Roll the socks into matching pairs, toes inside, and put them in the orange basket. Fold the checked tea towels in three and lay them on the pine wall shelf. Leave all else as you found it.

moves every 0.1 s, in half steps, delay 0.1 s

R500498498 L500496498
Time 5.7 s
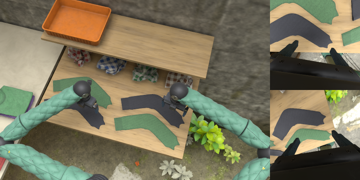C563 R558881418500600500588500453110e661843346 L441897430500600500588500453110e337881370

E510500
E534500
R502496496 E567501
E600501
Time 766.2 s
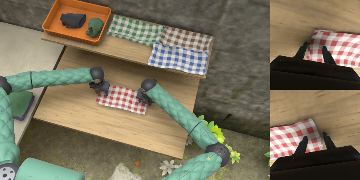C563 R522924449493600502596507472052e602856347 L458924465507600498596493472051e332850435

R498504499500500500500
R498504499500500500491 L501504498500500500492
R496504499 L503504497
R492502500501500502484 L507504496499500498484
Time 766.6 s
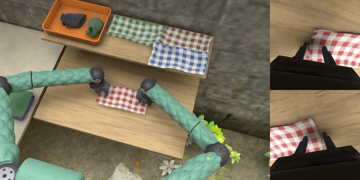C563 R522924449495600502596506472052e602856348 L458924465506600499596494472051e333850435

R488502502 L509502495
R490502501501500502492 L509502495499502498490
R490502501 L511502495499502498490
R492502500500500500492 L509502495499500498493
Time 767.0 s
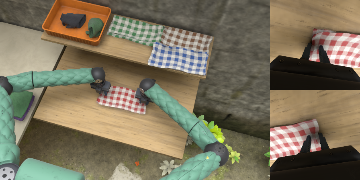C563 R520924449494600502596507472028e601857349 L459924465506600498596493471026e334851436

R490502501 L509502495
R490502501500500500492 L507502496500500500492
R488502502 L509502495
R490502501500500500494 L507502496500500500495
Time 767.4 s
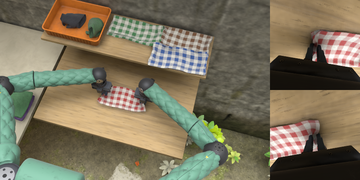C563 R519924450493600502596507472014e600857350 L461924465507600498596493472013e335851436

R489502499 L507502496
R491502499 L506502494500500500494
R490502501 L508502493500500500494
R490502501 L506502494500500500495
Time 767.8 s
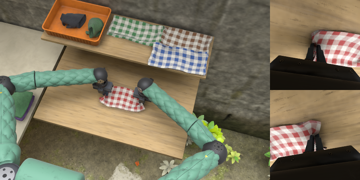C563 R517924450493600502596507472007e600857351 L463924464507600498596493472010e337851436

L503502497500500500495
L501504498500500500495
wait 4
L499502496
R497500497 L499500496
R499494496 L499494496501502502500
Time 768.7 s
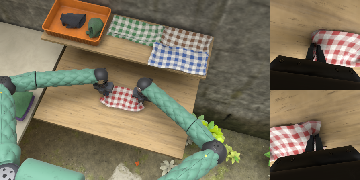C563 R516924450493600502596507472007e599857351 L463924464507600498596492472010e337852436

R499488496 L497486497
R500478492 L496478495
R500468487 L493468492
R502458480502500499495 L492458488
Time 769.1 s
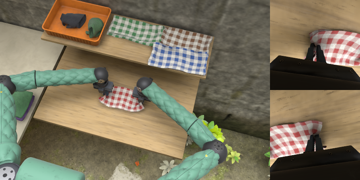C563 R516921450493600502596507472006e600857351 L463921463506600498596493471010e337851437

R500450473 L489448485
R497446470 L490444482
R497442470 L492442480e497476503
R497444470 L492446475
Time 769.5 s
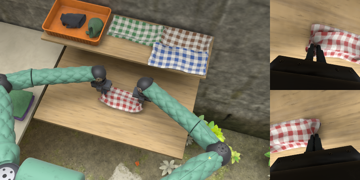C563 R516911444494600503596507472004e603853348 L461911460507600498596493471010e334847436

R495444470 L492444475
R492446467e506480498 L491444471
R492442467e508474498 L491442469
R491440465 L491442465
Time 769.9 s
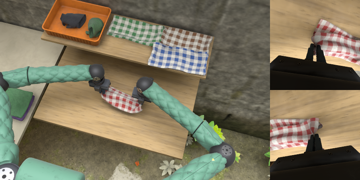C563 R516900438494600503596507472004e606848345 L460900455507600498596493471010e332841436

R491440465 L493442462
R493448471 L494450466
R493462477 L494462475e501484502
R496480487 L496478487
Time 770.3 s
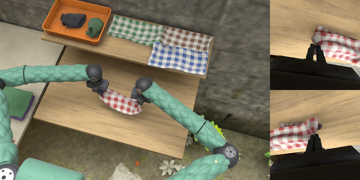C563 R514889432494600503596507472004e608843343 L459889448507600498596493471010e330837436

L498492494
hold
hold
hold
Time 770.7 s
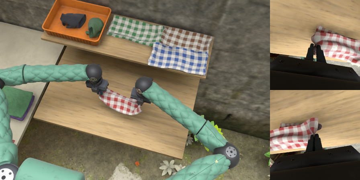C563 R514888431494600502596507472004e608842342 L459888447506600498596493471010e329835436

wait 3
R498498499
R497492497 L497492497
R497474490 L495474491
R495450483 L495450483
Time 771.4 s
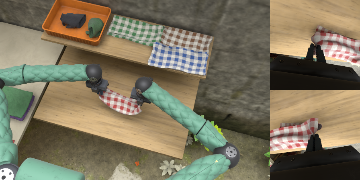C563 R514887431494600502596507472004e608842342 L458887447506600498596493471010e329835436

R493426477 L493426477
R493408477498498501500 L493408477
R496404480e499458511 L494404481500498500500e507456502
R498402486 L496404487
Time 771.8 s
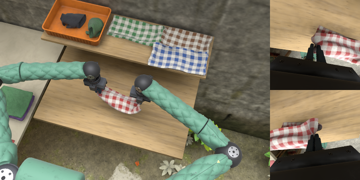C563 R513874427493600502596507472004e609836342 L457874443507600498596493471010e328829436

R499402490 L495402491
R498404494 L496402495
R500402500 L500402500
R502402506 L502402506e520452504
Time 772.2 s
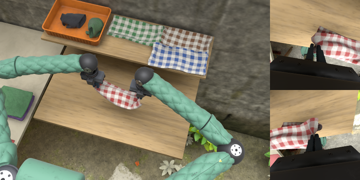C563 R513854425493600502596507472004e609827343 L457854441507600498596493472010e329819437

R504398513 L504400513
R506400521e482442524 L506400521
R509402529e482420518 L509402529
R510406533e483408512 L510408533
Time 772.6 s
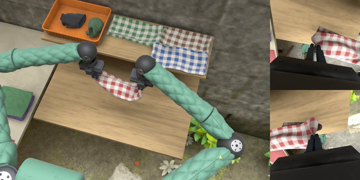C563 R514836427493600501596507472004e607816347 L458836444507600498596493472010e332809437

R511418536e479422515 L511418536e530452501
R513426544e475438520 L513428544e530438497
R520434559e470438524 L518434559e537446499
R522444566e466450531 L522444566
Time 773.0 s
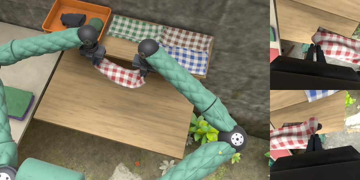C563 R517816437493600501596507472004e603798348 L461816453506600498596493472010e337797437

R521456563 L521458563
R513474544 L514474546e532480503
R506488519 L504486520e516482499
hold
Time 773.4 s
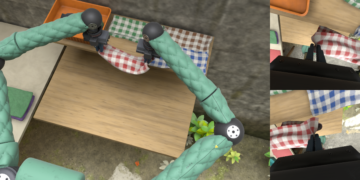C563 R521808449493600501596507472004e598791353 L465808466506600497596493472010e344790437

R496494495 L496496495
L497498497
hold
hold
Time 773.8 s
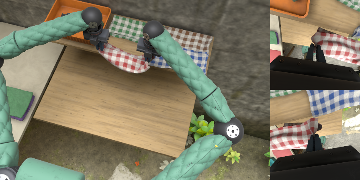C563 R521807449493600502596507472004e598790353 L465807466507600498596493472010e344788436

R498500501 L498500501
hold
R498498499
hold
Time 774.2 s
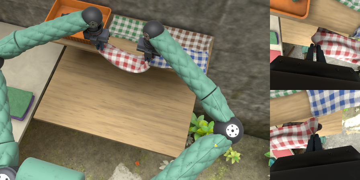C563 R521807450493600501596507472004e598790353 L465807467507600498596493472010e344788436

hold
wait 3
R497496497
L497498497
R494498487 L495500489
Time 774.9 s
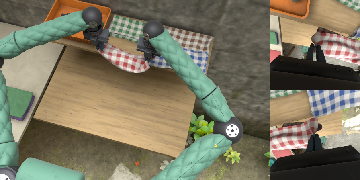C563 R521807450493600501596507472004e598791353 L465807466507600498596493472010e344788436

R491502478 L491502478
R486508467 L486508467
R483516459 L481516460
R481526460 L480526462
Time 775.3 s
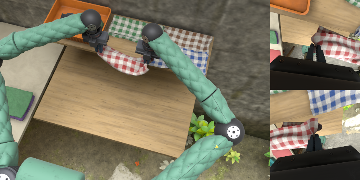C563 R520808446493600502596507472004e599791352 L464808463507600498596493472010e342789436

R481532466500502500500 L482532468
R480540477 L482540476
R482546482e502522506 L482548482500502500500
R481562487e504528505 L479564487
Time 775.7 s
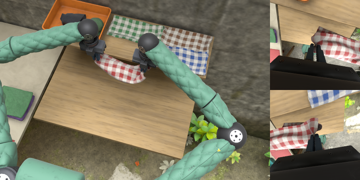C563 R516816440493600502596507472004e602795349 L460816456507600499596493472010e336793436

R478576490e501534510 L478576490
R475586493 L477586492e477546501
R475594495 L474594496e475550499
R476592497 L476592497e475554499
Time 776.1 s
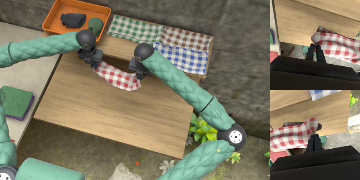C563 R512831438494600502596507472004e603800349 L456832454507600498596493472010e330801435

R479588500 L479590498e481550500
R482584501 L482584501
R485578505 L485576507
R486574510 L486576510
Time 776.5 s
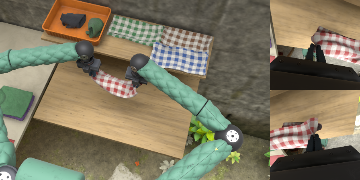C563 R507851438493600502596507472004e603809352 L452851455507600498596493472010e324810434

R488574514 L488574514
R490576514e486540523 L488574514e501538502
R491568513e487536521 L491568513e498534501
R494562508e488534516 L494562508e504534505
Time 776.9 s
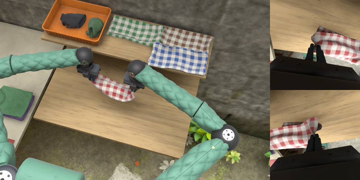C563 R505868441493600501596507472004e602817355 L449868458507600498596493471010e322818434

R497560503e491534513 L495562504e505536503
R500554500 L500554500
R503548497 L503548497
R507546496 L507546496
